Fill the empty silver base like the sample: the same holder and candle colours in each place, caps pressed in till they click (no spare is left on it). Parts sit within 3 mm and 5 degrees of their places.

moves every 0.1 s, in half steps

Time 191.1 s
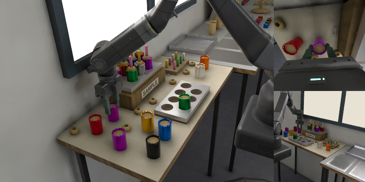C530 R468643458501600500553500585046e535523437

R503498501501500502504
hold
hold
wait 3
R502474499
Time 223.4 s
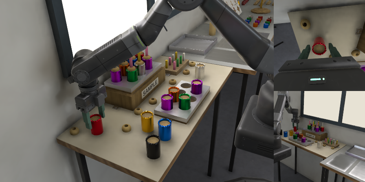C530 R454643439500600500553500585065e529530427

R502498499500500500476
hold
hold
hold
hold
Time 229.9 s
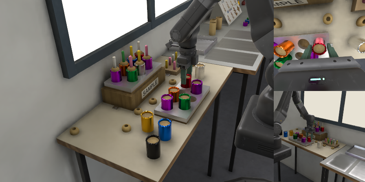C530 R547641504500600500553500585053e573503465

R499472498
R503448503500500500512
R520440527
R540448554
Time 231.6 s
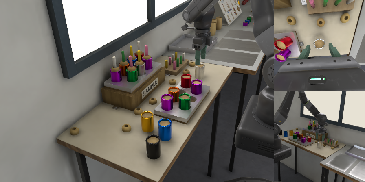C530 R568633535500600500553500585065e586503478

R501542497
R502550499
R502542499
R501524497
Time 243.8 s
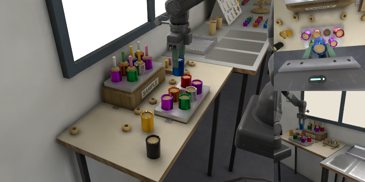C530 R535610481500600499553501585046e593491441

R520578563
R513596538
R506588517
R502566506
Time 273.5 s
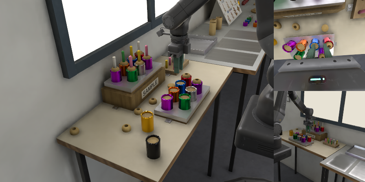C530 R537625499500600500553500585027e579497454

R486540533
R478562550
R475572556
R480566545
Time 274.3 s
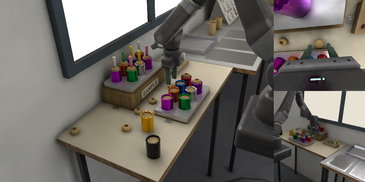C530 R531645512500600500553500585052e563510470

hold
R501514497
R501532497
R501536497
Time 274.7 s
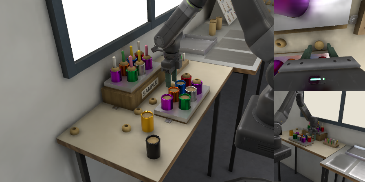C530 R531649512500600500553500585052e561512471

R501530497
R501516497
hold
hold
R502498499500502500475
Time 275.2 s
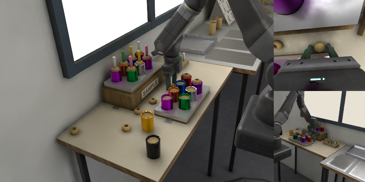C530 R531652512500600500553500585052e558514473

hold
R502500499500500500500
hold
hold
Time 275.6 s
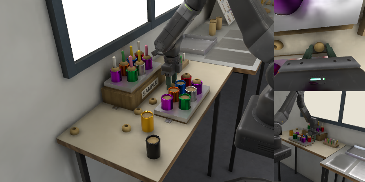C530 R531652512500600500553500585035e558514473

hold
hold
R500498500500500500491
hold
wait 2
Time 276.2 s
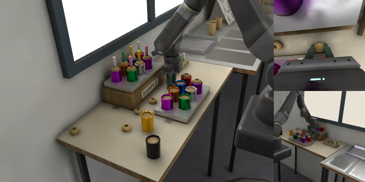C530 R531652512500600500553500585034e558514473

R502478499
R507456502
R523442511
R543442525
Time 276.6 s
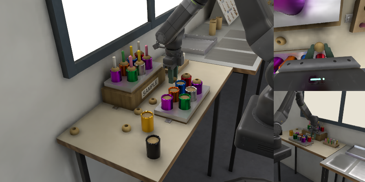C530 R534643514500600500553500585034e564509470

R565462539
R577490545
R581512548
R579522548
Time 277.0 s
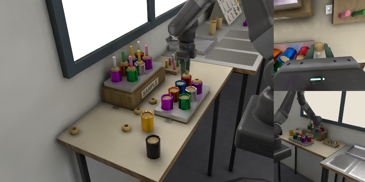C530 R551642523500600499553501585034e573507475

R578528547
R572530542
R556530531
R536526519
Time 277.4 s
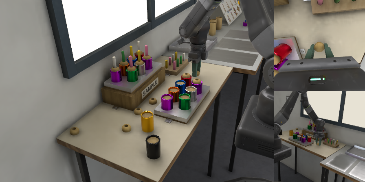C530 R564649532500600500553500585034e577510485

R518522509
R504516501
R499510498
R499506498500500500518
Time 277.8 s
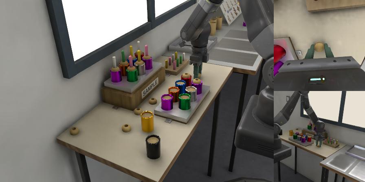C530 R565652533500600500553500585034e576512488

R501502497
hold
hold
hold
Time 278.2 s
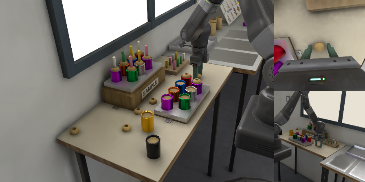C530 R566652532500600500553500585052e576513488

hold
R499498498501500502500
R499496498504500505500
R502494499508500510500
R500492500510500516500
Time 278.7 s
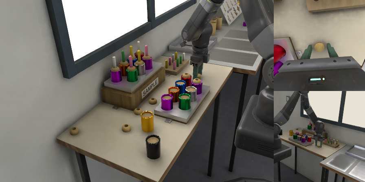C530 R565652532496600502553500585052e577512488

R498490501512500521500
R499490498514500522500
R499488498515500524500
R497490499515500524500
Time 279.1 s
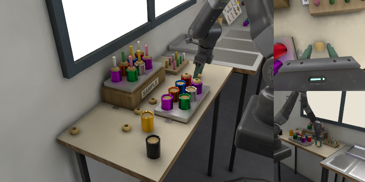C530 R565650533480597512553500585052e582509486

R498490501515500524500
R499490498515500524500
R499492498515500524500
R499494498516498526500
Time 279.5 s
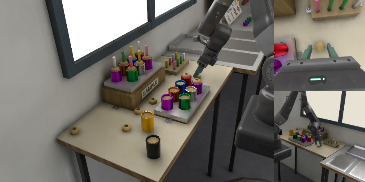C530 R565648533465591522553500585052e589507487

R497494499516498528500
R497494499516500528500
R497494499516500528500
R498494501516498528500
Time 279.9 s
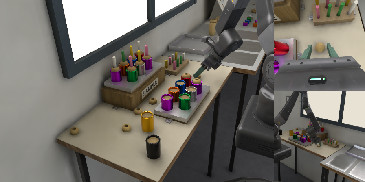C530 R564648533447578534554500584052e600509494

R498496501516498526500
R497496499512500521500
R499498498510500516500
R499498498
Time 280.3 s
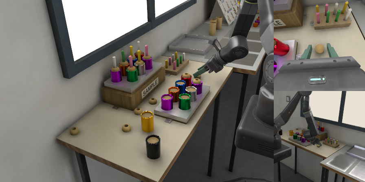C530 R564647533436565541553500584052e607514502

hold
hold
hold
R499506498
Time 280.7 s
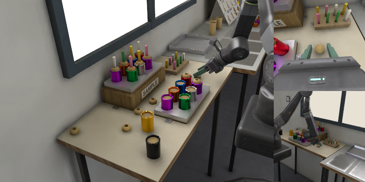C530 R564647533435564541553500585052e608515503

R501512497
R501516497
R501514497
R499508498
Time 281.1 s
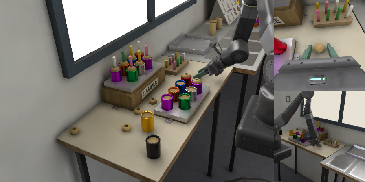C530 R564650533435564541553500585052e608518506

hold
hold
R501498497500500500473
hold
hold
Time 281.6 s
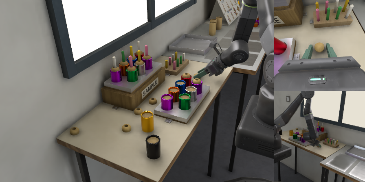C530 R564650533435564541553500585036e608518506

hold
hold
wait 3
R499476498
R499456498498500501500
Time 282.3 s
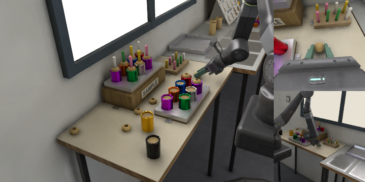C530 R564647533435564541553500585034e608516504

R501464496486504496500
R501486496475510494500
R501496496468512492500
R501498496467512491500
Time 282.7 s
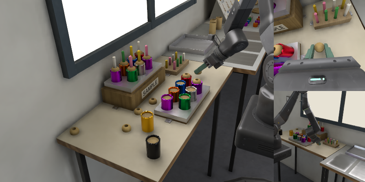C530 R565644532440574531559514580034e604509494

R501498497467514491500
R501500497467514491500
R501500497467514491500
R499498498467514491500
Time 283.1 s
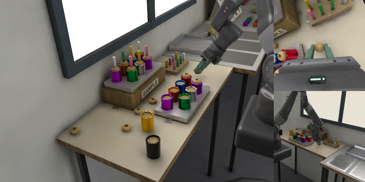C530 R565644532448583517567528568034e598507489

R499500498466514493500
R499500498466514493500
R501500496467514491500
R501500496467514491500
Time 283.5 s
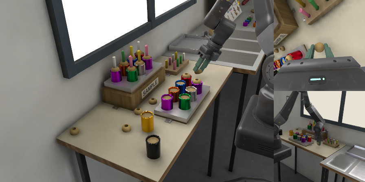C530 R565644532454589500576539553034e595507490

R501500496467514491500
R501500497468514492500
R501498496468512492500
R501498496468512492500
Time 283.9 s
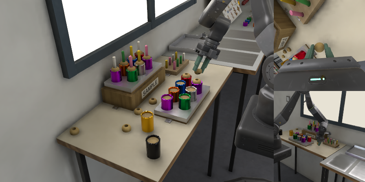C530 R565644532458589482582545534034e593510494

R499498496468512492500
R499500496466512493500
R499500496466514493500
R499500496468514492500
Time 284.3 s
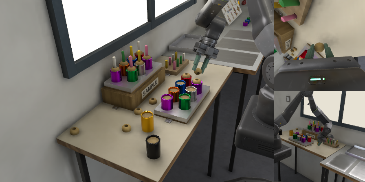C530 R565644532460585464587547514034e591516500

R499498496468512492500
R499498496468512492500
R499500496468512492500
R498500494468512492500
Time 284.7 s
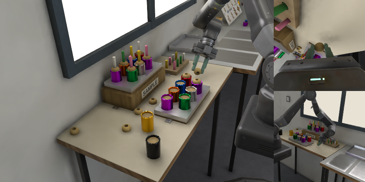C530 R564644531461577450590543497034e590522507

R498500494468512492500
R501498496468514492500
R501498496468514492500
R498498494468512492500
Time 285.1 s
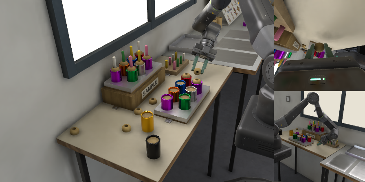C530 R564644531459564435591533476034e590529513

R498500494466512493500
R499500496466512493500
R499498496468514492500
R499498496468514492500
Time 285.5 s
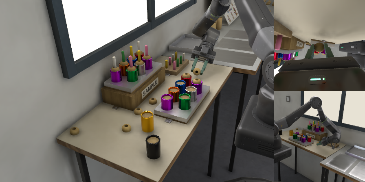C530 R564644530456548425589520460034e591538520

R500498494468512492500
R499498496468512492500
R499498496468512492500
R499500496470512494500
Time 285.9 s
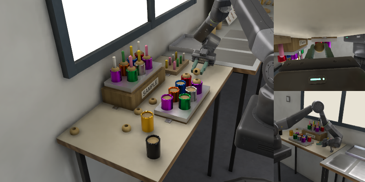C530 R563644530451531419586504449034e592546525

R499508496482508496500
R499516498493504498500
R499514498
R501510497500500500516
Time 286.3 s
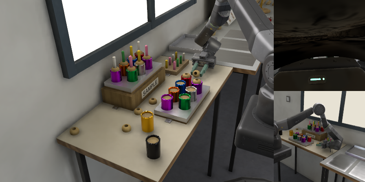C530 R563647530449527418585500447034e593551528

hold
hold
hold
hold
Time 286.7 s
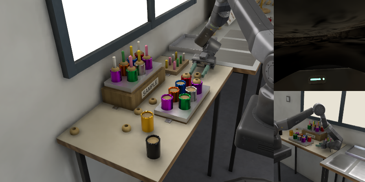C530 R563648530449527418585500447050e593551528

hold
hold
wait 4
R501498496
hold
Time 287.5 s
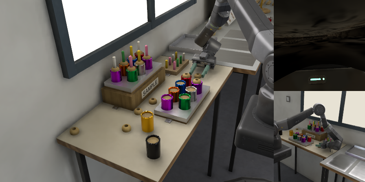C530 R563648529449527418585500447050e592551528

hold
hold
R499474498
R501454497503498501503
R503464497512490504500
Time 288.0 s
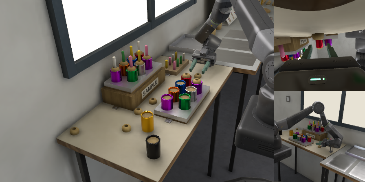C530 R563642529450528418585501448050e593547526

R504486499521480505500
R504498499525474506500
R506500498527474505503
R506500498527476505500
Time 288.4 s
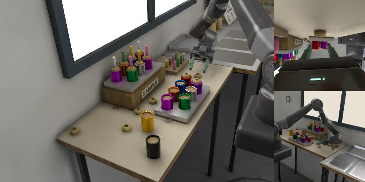C530 R564641529464542417593513466053e589542522

R506498498526474508500
R506500498526474508500
R506500500527474505500
R504498501527476505500
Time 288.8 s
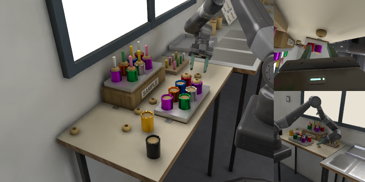C530 R565642530477557421597522488053e585536517

R502498499525476506500
R504498499525474506500
R504498501525474506500
R505498502528476507500
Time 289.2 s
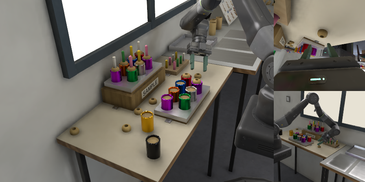C530 R566642530488570430596527510053e582530511

R503500503528476507500
R503498501525474506500
R503498501525474506500
R503498501527476505500
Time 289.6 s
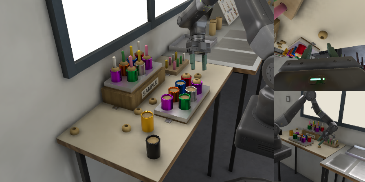C530 R566642531496583444590527534053e580524504

R503498501527476505500
R501500502525474506500
R501500502526474508500
R501502502528476507500
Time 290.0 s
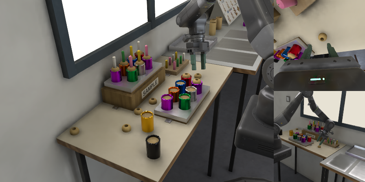C530 R567642532501592461581522555053e580518497

R501504502527476505500
R499504503525474506500
R499504504525474506500
R501504504528476507500
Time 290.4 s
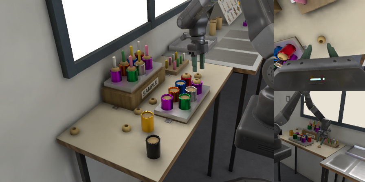C530 R566643533503598480568513572053e579513491

R499504504528476507500
R499504504527476505500
R499504504525476506500
R500500500515484505500
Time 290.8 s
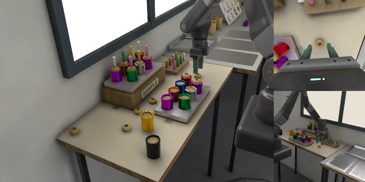C530 R566644534500600499553501585053e580509485

hold
hold
hold
R502516499
R502530499
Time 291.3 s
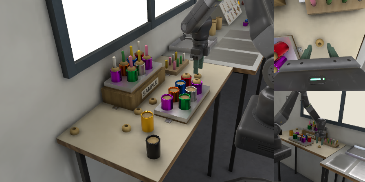C530 R566646535499600500553501585053e580509485

R500534500
R500528500502500499500
R501518497
hold
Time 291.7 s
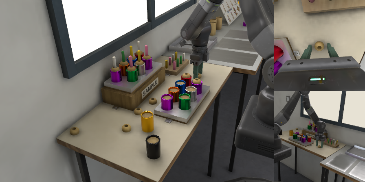C530 R566652535500600500553500585053e577513489

hold
R500498500500500500474
hold
R501498497
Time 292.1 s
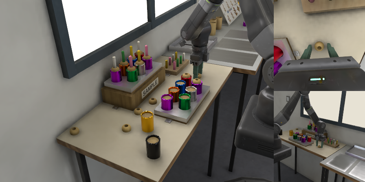C530 R566652535500600500553500585053e577513489

hold
hold
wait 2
R499498498500500500492
hold
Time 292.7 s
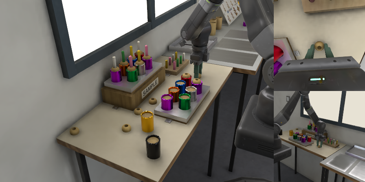C530 R566652535500600500553500585034e577513489

hold
hold
R501476496
R497450492
R487428475
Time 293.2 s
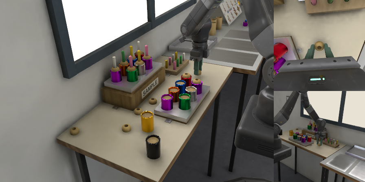C530 R566647534500600500553500585034e579510486

R474420456
R463426437
R456440424
R452452419
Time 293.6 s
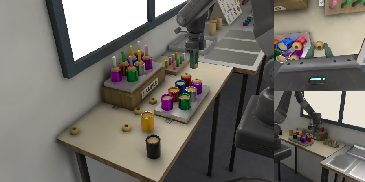C530 R557630520500600500553500585034e582501469

R449460416
R448466412
R447474411
R446486413
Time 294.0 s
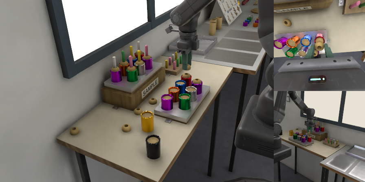C530 R545624502500600500553499585034e584496455

R450500418
R464518441
R480532467
R491526486
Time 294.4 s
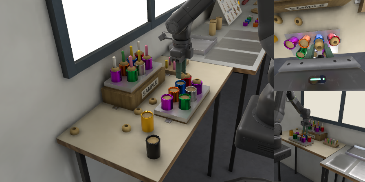C530 R538628491500600500553500585034e580496451

hold
R502500499
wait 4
R501500502
hold
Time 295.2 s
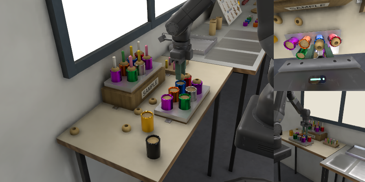C530 R538629491500600500553500585034e579497451

hold
hold
R504510499
R506520498
